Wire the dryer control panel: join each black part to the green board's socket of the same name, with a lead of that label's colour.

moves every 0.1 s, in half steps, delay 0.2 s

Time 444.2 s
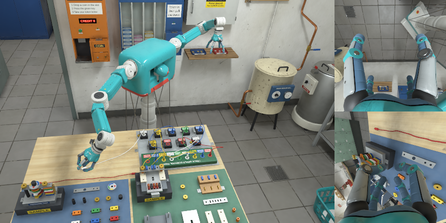C537 R396770482438575479573546450030t500478623i522500623m500522623r478500624e410721562 L601710736500600500442500419126t500573623i573500623m500427623r427500623e578689796

hold
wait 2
R501498502
hold
hold
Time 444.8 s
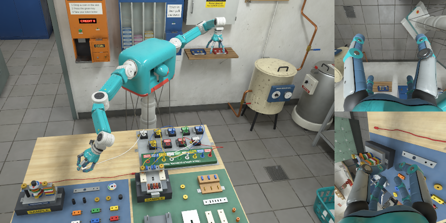C537 R396770482438575479573546450030t500478623i522500623m500522623r478500624e410721562 L600710736500600500442500419126t500573623i573500623m500427623r427500623e578689796

hold
R498504501 L498504501
R498520501e501528502 L498518501e502522499
R498536501e501550502 L500534500e502540499
R500546500e501558502 L500546500e500546500
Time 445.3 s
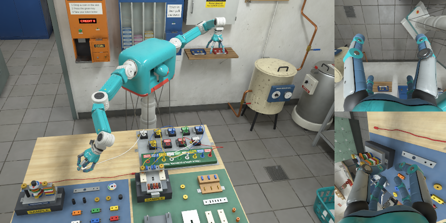C537 R396771482438575479573546450030t500478623i522500623m500522623r478500624e410724563 L600711736500600500442500419126t500573623i573500623m500427623r427500623e578691796

R500546500e503556501 L500546500e499544503
R498540501e501550502 L498540501e499538503
R498532501e498542501 L498532501e500536500
R498518501e498534501 L498518501e503532496
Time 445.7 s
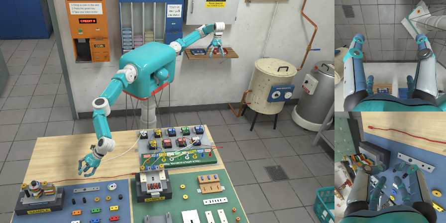C537 R396782482438575479573546450030t500478623i522500623m500522623r478500624e411736563 L601721736500600500442500419126t500573623i573500623m500427623r427500623e578700797

Re498518501 Le503516496
hold
hold
hold
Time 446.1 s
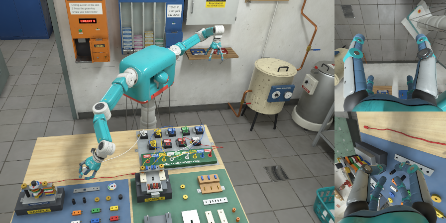C537 R396786482438575479573546450030t500478623i522500623m500522623r478500624e410740563 L601725736500600500442500419126t500573623i573500623m500427623r427500623e579705796

hold
R499478503
R498454508
R494434517
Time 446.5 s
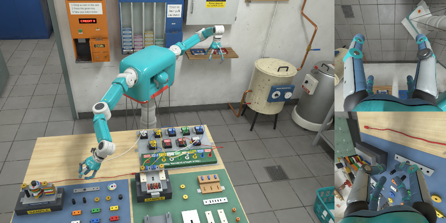C537 R396784482438575479573546450030t500478623i522500623m500522623r478500624e410740563 L601725736500600500442500419126t500573623i573500623m500427623r427500623e579704796

R491428528
R487440530
R490460526
R495480516
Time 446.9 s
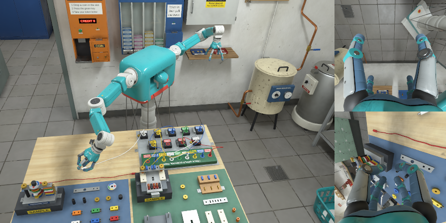C537 R395770487438575478573546450030t500478623i522500623m500522623r478500624e401731566 L600725736500600500442500419126t500573623i573500623m500427623r427500623e579704796

hold
hold
hold
R504502482
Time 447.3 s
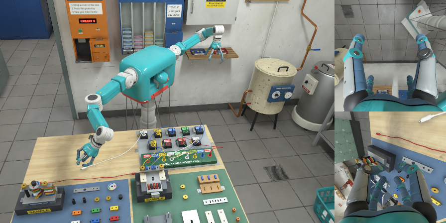C537 R394768489438575479573546450030t500478623i522500623m500522623r478500624e399729567 L601725736500600500442500419126t500573623i573500623m500427623r427500623e579704796

R509506463
R517510452
R517512449e586530470
R517512449
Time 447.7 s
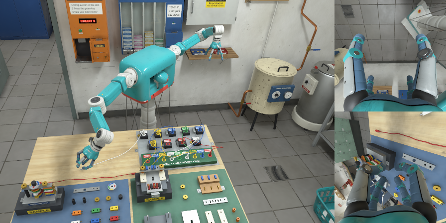C537 R396769482438576479573546450030t500478623i522500623m500522623r478500624e408732563 L601725736500600500442500419126t500573623i573500623m500427623r427500623e579704796

R514512455
R511504471
R508498489e564472492
hold
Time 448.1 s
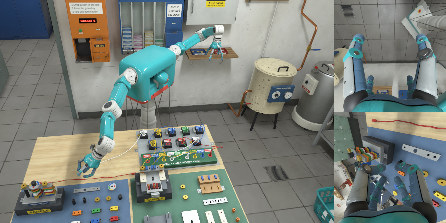C537 R399772473438576479573546450030t500478623i522500623m500522623r478500624e432730557 L601725736500600500442500419126t500573623i573500623m500427623r427500623e579704796

hold
hold
hold
R495496507e451524507
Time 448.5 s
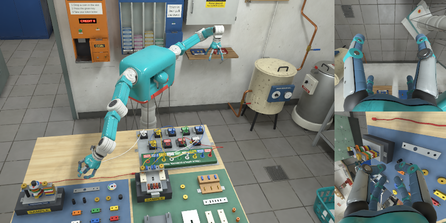C537 R399772473438575479573546450030t500478623i522500623m500522623r478500624e435729556 L600725736500600500442500419126t500573623i573500623m500427623r427500623e579704796

R492490518500498500500
R487486526
R487488530500498500500
R486498540500494500500
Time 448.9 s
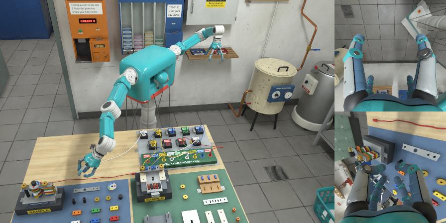C537 R398771476438575478573546450030t500478623i522500623m500522623r478500624e420734559 L600725736500600500442500419126t500573623i573500623m500427623r427500623e579704796

R483506551502490499500e398496539
R479508553502488499500e406478541
R480510555500488500500e417486544
R483512555500486500500e425508546
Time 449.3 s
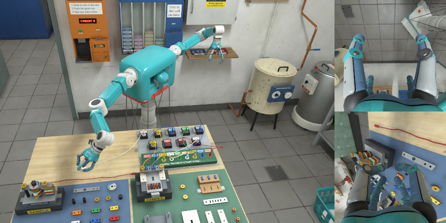C537 R395771486439575474576547455030t500478623i522500623m500522623r478500624e400733566 L600725736500600500442500419126t500573623i573500623m500427623r427500623e579704796

R481514556502486499500e432522550
R477516557502486499500e439534550
R473526563500486500500e436528558
R472540568501486502500e438526565
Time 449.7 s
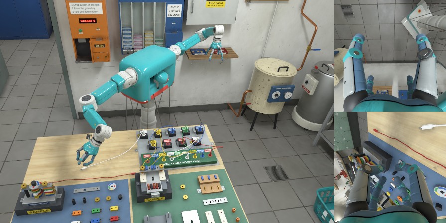C537 R391775498443576468581546465030t500478623i522500623m500522623r478500624e385737577 L600725736500600500442500419126t500573623i573500623m500427623r427500623e579704796

R480544550501490502500
R490540524500496500500
R497524506
hold
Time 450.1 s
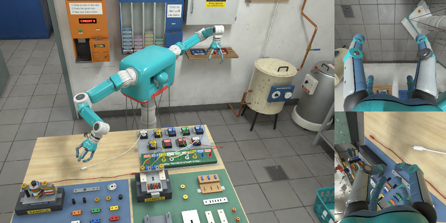C537 R387784508445575463584546471030t500478623i522500623m500522623r478500624e375742587 L600725736500600500442500419126t500573623i573500623m500427623r427500623e579704796

hold
hold
R497516511500498500500
R494538522500494500500
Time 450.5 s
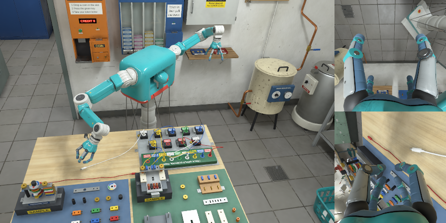C537 R387785508445575464584546471030t500478623i522500623m500522623r478500624e375743588 L600725736500600500442500419126t500573623i573500623m500427623r427500623e579704796

R489558529500492500500
R487570530500492500500
R489574525500494500500
R494572517500496500500
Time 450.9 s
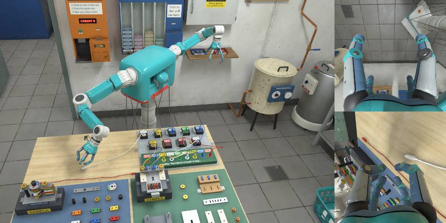C537 R385797514447575461585547475030t500478623i522500623m500522623r478500624e372748594 L600725736500600500442500419126t500573623i573500623m500427623r427500623e579704796

R497558511
R498540505
R499520503
hold
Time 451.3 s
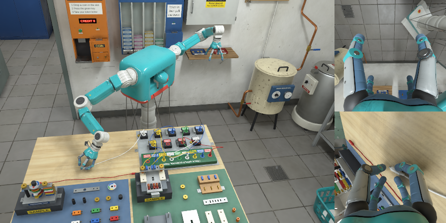C537 R384810517448575460585547477029t500478623i521500623m500521623r478500624e372754596 L600725736500600500442500419126t500573623i573500623m500427623r427500623e579704796

Rm500502501
Rm500503501
Rt500504500i499500501m500498501r505500500
Rt500505500i498500501m500497501r506500500
Rt500505500i497500501m500497501r506500500
Rt500505500i497500501m500496501r506500500
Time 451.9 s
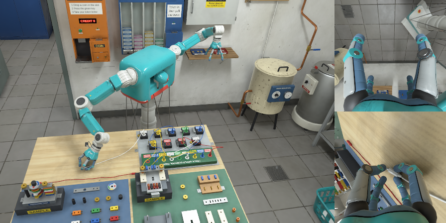C537 R384811517448575460585547477023t500481623i517500622m500517623r481500624e372754596 L601725736500600500442500419126t500573623i573500623m500427623r427500623e579704796

R497502499t500505500i502500501m500501501r506500500
Rt500505500m500502500r506500499
Rt500505500r507500499
Rt500505500r506500500
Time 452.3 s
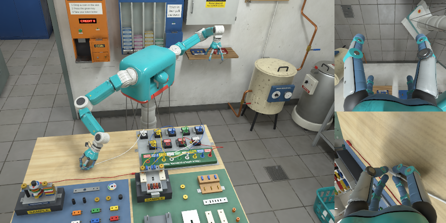C537 R384811517448575460585547477015t500487623i516500623m500516623r488500624e372754596 L601725736500600500442500419126t500573623i573500623m500427623r427500623e579704796

Rt500505500r505500500
Rt500505500r505500500
Rt500506500r505500500
Rt500507495i492500496m500492496r511500493
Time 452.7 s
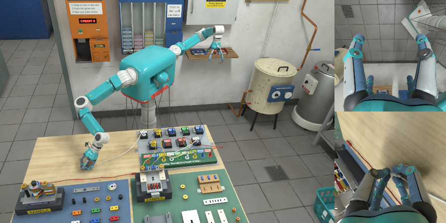C537 R384811517448575460585547477010t500492624i516500622m500516622r493500624e372754596 L601725736500600500442500419126t500573623i573500623m500427623r427500623e579704796

Rt500520485i474500483m500473483r529500476
Rt500530472i462500466m500461466r539500455
Rt500531470i461500462m500461462r540500451
hold
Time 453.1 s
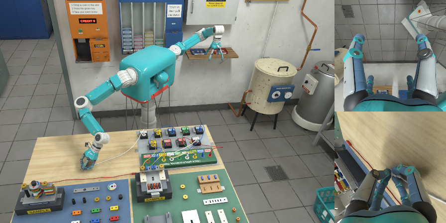C537 R384811517448575460585547477003t500495622i514500621m500512621r495500623e373754596 L601725736500600500442500419126t500573623i573500623m500427623r427500623e579704796

Rt500528472
Rt500527474
hold
hold
